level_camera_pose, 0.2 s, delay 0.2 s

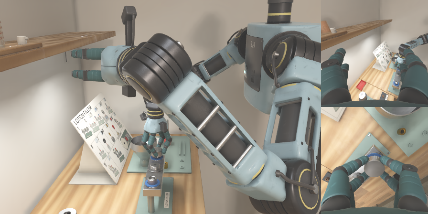R -28 476 973, 0 100 0, 78 0 63, 22, tips 19 -19 130, 19 19 130, -19 18 130, -19 -18 130. L -99 87 563, -42 10 90, 91 9 41, 112, tips 19 66 131, 19 -66 131, -19 -66 131, -19 66 131. Base. Camera 619, -1 30 95, 100 3 0
R493619493500600500578500563022t500500500i500500500m500500500r500500500 L475522391458510590591509541112t500500500i500500500m500500500r500500500 B500500500

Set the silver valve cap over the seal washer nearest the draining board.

R493620493500600500600500503007t500508497i500485494m500488496r500512495
